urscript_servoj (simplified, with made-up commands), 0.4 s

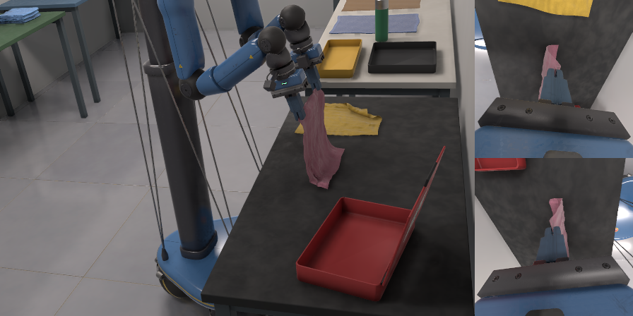R joints 10 -3 129 4 -110 -100, 433 -265 227, 28 1 -96, -96 -3 -28, 2. L joints -44 11 111 -12 -111 -50, 425 -56 226, 28 1 -96, 96 3 28, 2. Torso joints 786. Base. Camera 886 -1685 923, -37 80 -48, 93 36 -11
right: servoj([0.1768, -0.0579, 2.2523, 0.0623, -1.9182, -1.7539])
right: rq_move(249)
left: servoj([-0.7667, 0.1942, 1.9430, -0.2131, -1.9328, -0.8679])
left: rq_move(248)
set_torso([0.786])
set_base([0.000, 0.000, 0.0000])

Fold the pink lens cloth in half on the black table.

right: servoj([0.1742, -0.0597, 2.2129, 0.0569, -1.9032, -1.7552])
right: rq_move(255)
left: servoj([-0.7557, 0.1929, 1.9045, -0.1904, -1.9130, -0.8636])
left: rq_move(255)
